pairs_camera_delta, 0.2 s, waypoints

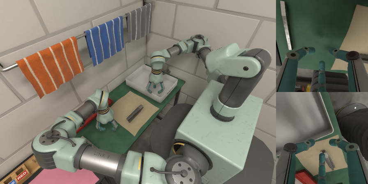R 111 -14 973, 2 69 72, -6 72 -69, 44, tips 0 -30 146, 26 15 146, -26 15 147. L -165 193 839, 3 70 72, -1 -72 70, 42, tips 0 29 147, 25 -15 147, -25 -14 147. Base. Camera 1625, -3 -70 -72

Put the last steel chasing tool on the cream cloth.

R: grip=+1 thumb thumb_x=+0 thumb_y=+0 thumb_z=+0 index index_x=+0 index_y=+0 index_z=+0 middle middle_x=+0 middle_y=+0 middle_z=+0 | L: position x=-25 y=+16 z=-13 rotation rx=+0.2 ry=+5.9 rz=+6.1 index index_x=+0 index_y=+0 index_z=+0 middle middle_x=+0 middle_y=+0 middle_z=+0 | base forward=+0 left=+0 turn_left=+0.0
